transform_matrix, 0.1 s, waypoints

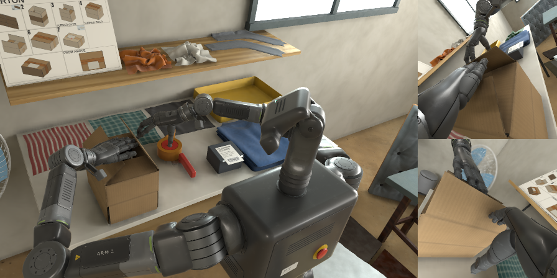R 574 76 1018, 14 33 -93, 36 86 36, 96, tips 15 -12 123, 20 109 123, 4 106 125, -12 107 122, -28 104 102. L 503 243 1003, 17 -34 -92, -41 83 -38, 28, tips 55 -104 74, 25 -142 99, 3 -152 103, -18 -145 98, -40 -123 85. Base. Camera -358 508 1805, 65 -47 -60, -52 -85 10
right matrix: -0.923 0.359 0.136 0.574 0.384 0.862 0.330 0.076 0.001 0.357 -0.934 1.018; gripper: 0.096; thumb: 0.015 -0.012 0.123; index: 0.020 0.109 0.123; middle: 0.004 0.106 0.125; ring: -0.012 0.107 0.122; little: -0.028 0.104 0.102
left matrix: -0.899 -0.405 0.168 0.503 -0.439 0.830 -0.344 0.243 0.000 -0.383 -0.924 1.003; gripper: 0.028; thumb: 0.055 -0.104 0.074; index: 0.025 -0.142 0.099; middle: 0.003 -0.152 0.103; ring: -0.018 -0.145 0.098; little: -0.040 -0.123 0.085
base: 0.000 0.000 0.000

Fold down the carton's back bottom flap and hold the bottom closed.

right matrix: -0.925 0.357 0.130 0.574 0.380 0.869 0.318 0.083 0.001 0.343 -0.939 0.998; index: 0.022 0.105 0.124; ring: -0.012 0.107 0.121
left matrix: -0.901 -0.401 0.166 0.503 -0.434 0.833 -0.343 0.241 0.000 -0.381 -0.924 1.002; gripper: 0.029; thumb: 0.056 -0.104 0.074; index: 0.027 -0.143 0.098; middle: 0.005 -0.153 0.102; ring: -0.017 -0.144 0.098
